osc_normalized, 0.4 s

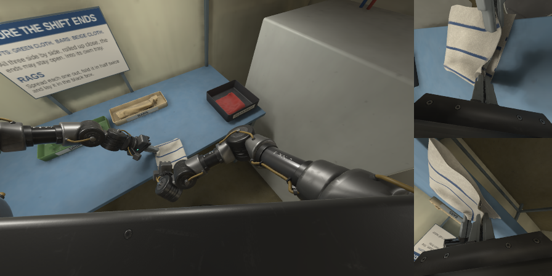R 378 208 24, 66 40 -63, -74 19 -65, 3. L 474 255 22, 20 -49 -85, -31 79 -53, 2. Base. Head -3 57. Camera 120 -3 671, 54 -3 -84, -5 -100 0

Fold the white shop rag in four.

[-0.037, -0.008, -0.002, 0.027, 0.007, 0.055, 1.00, -0.054, 0.020, 0.001, -0.002, 0.001, 0.077, 0.99, 0.000, 0.000, 0.000, 0.000, 0.000]
